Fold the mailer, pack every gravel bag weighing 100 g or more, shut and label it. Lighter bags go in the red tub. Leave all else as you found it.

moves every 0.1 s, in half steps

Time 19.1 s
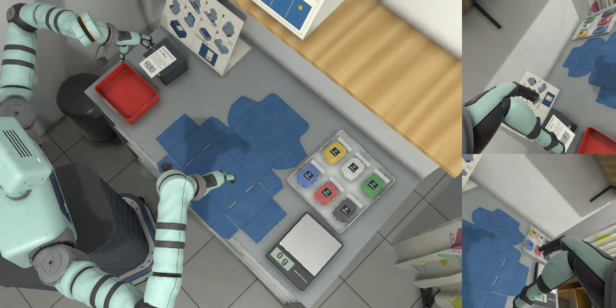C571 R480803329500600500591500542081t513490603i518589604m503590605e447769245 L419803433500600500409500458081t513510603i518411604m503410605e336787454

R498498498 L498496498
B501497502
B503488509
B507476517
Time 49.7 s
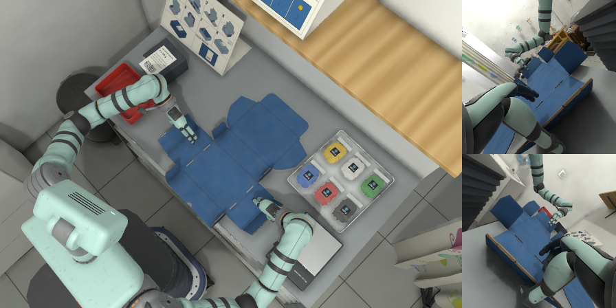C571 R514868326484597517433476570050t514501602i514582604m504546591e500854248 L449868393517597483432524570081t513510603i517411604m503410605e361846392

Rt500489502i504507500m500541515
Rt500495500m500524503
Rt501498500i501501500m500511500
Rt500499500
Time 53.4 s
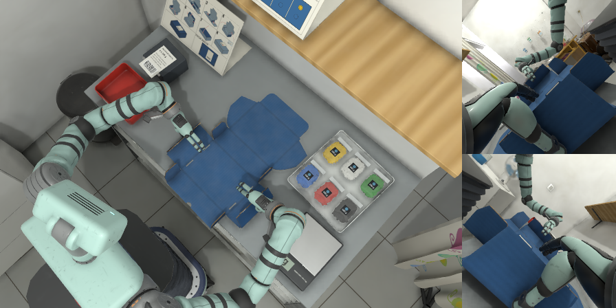C571 R504862334473592528436462566081t513488602i518589604m504590605e496858252 L456862382526592472436538566081t513513602i517411604m503410605e365850390

R483464515495500495500 L514464483505500505500t499492502
R480464516495500495500 L519464478505500505500t499492502
R477468520495500495500t500508502 L522468476505500505500t500492502
R477474522497500497500t500506501 L522472474505500505500t500492502e532490505
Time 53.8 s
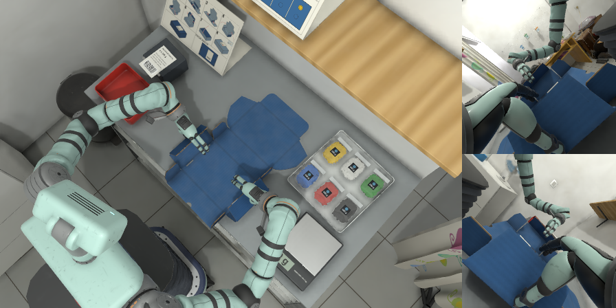C571 R500855338477595523434468568081t513492604i518589604m504590605e499854255 L460855378522595477434532568081t513509603i517411604m503410605e369845393

R482478517497500497500t500504500 L517478479505500503500
R509484488493500492500t500502500e514486501 L488486510507500506500t500495501
R538484459490500490500e527474479 L461484539510500510500t500497500
R535456461485500486500t500501500e543450483 L462454535515500514500t500500499
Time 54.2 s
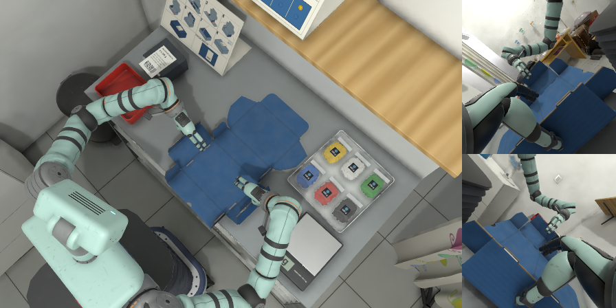C571 R503851334483597517432476570081t513494603i518589604m504590605e503851255 L457851382516597483432523569081t513505604i517411604m503410605e369841395

R520430476483500482500 L478428518517500516500
R506448489490500488500t500497500 L490448508510500510500t500505500
R501480496497500497500 L496482501503500505500
Rt500496500 L498496500
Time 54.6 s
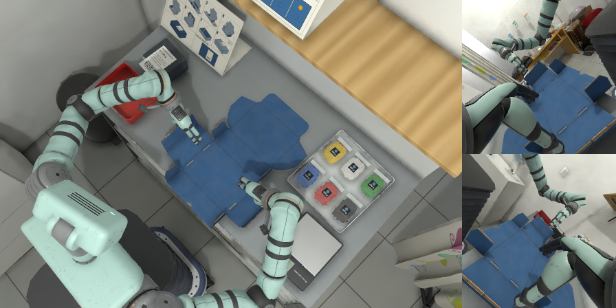C571 R505843332490599510431486571081t513491603i518589604m504590605e510841254 L455843384510599490431514571081t513509603i517411604m503410605e369831400

Lt500502500
Rt500499500
hold
R500498500t500502501i500493501m500497500 L497498495t500497501i500506501m500503500
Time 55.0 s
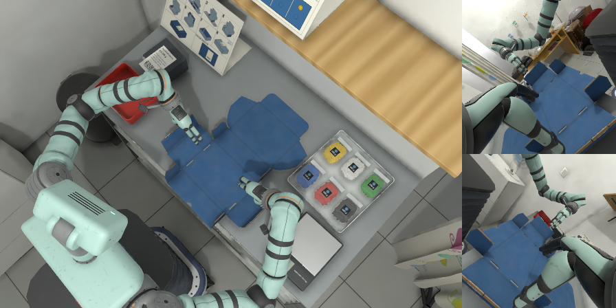C571 R505843332490599510431486571081t513490603i518589604m504590605e510841254 L454843384510599490431514571081t513511603i517411604m503410605e369831400

R506496510496500499500t500504501i500491501m500495500 L493498486504500499500t500493501i500509501m500506500
R510496521494500499500t500504501i500492501 L487496475509500498500
R511496525494500499500t500506501i500494500m500495500 L482494470509500496500t500495500i500506500m500506500
R511494525495500497500t500506500i500494500m500495500 L482496470509500496500t500495500i500505500m500506500
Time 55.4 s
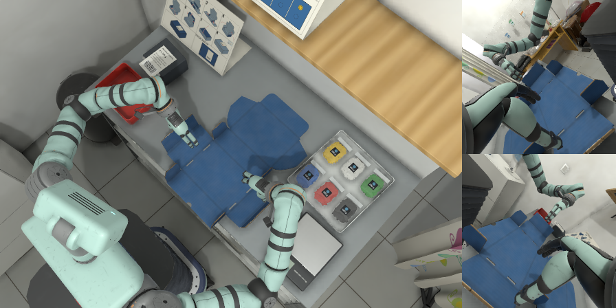C571 R508843337490599506431489571073t513495605i518579605m504584605e511838258 L452843379512599496431511571072t513503604i517421605m503417605e367831400

R511494525495500497500t500505500i500495500m500495500 L482496470511500498500t500494500i500506500m500506500
R511496525t500504500i500494500m500495500 L482494468509500498500t500494500i500506500m500506500
R511494525496500499500t500505500i500494500m500495500 L482496468509500498500t500494500i500506500m500505500
R511494525495500497500t500505500i500494500m500495500 L482496470509500496500t500494500i500506500m500505500
